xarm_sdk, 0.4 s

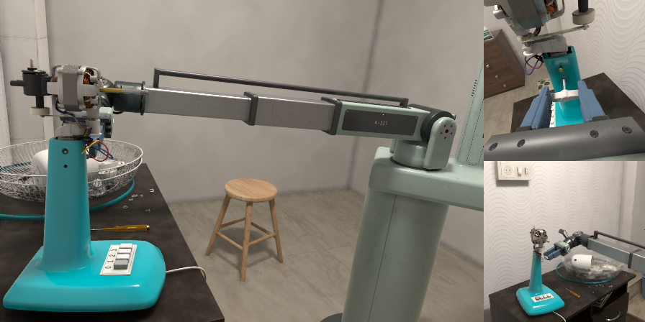R 849 -636 243, 80 50 -34, 53 -85 1, 43. Camera 1372 -98 458, -89 -35 -30, -38 92 8
arm.set_servo_cartesian([848.5, -636.3, 242.9, 178.9, -70.0, 33.0])
arm.set_gripper_position(386)

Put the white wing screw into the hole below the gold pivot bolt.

arm.set_servo_cartesian([851.6, -634.2, 242.9, 178.9, -70.1, 33.0])
arm.set_gripper_position(299)
